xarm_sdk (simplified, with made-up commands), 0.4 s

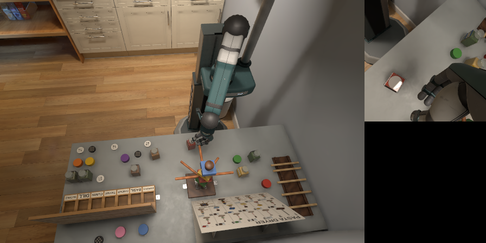R 436 -197 202, 2 -60 -80, -2 80 -60, 20, tips 16 29 124, 21 65 126, 4 64 125. Base. Camera 849 -337 1115, -51 8 -86, 10 99 3
arm.set_servo_cartesian([435.8, -196.6, 202.3, -143.0, 0.1, -178.5])
arm.set_gripper_position(180)
arm.move_thumb(15.5, 29.2, 124.4)
arm.move_index(21.2, 64.7, 125.6)
arm.move_middle(4.1, 64.4, 124.9)
base.move(0.0, 0.0, 0.0)

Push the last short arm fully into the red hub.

arm.set_servo_cartesian([455.5, -197.6, 203.2, -142.9, 0.1, -178.6])
arm.set_gripper_position(178)
arm.move_thumb(15.5, 29.5, 124.4)
arm.move_index(21.2, 64.5, 125.6)
arm.move_middle(4.1, 64.5, 124.9)
base.move(-0.1, 0.0, 0.0)
